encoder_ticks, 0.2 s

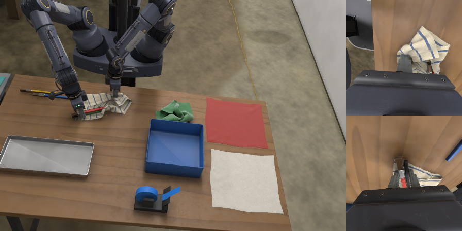R joints 8 49 23 88 -30 56 -85, 507 -109 22, -9 19 -98, -92 -40 0, 27. L joints -26 42 6 114 -34 40 -24, 368 19 15, 0 0 -100, 99 11 0, 0. Torso joints 415. Base. Camera 1624 181 1248, -68 7 -73, -3 99 12
2135,2600,2305,3047,1706,2691,1083,27,1750,2526,2115,3340,1659,2507,1778,0,415,0,0,2048

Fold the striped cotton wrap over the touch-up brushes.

2161,2598,2305,3025,1707,2707,1049,25,1751,2529,2114,3340,1659,2507,1778,2,415,0,0,2048
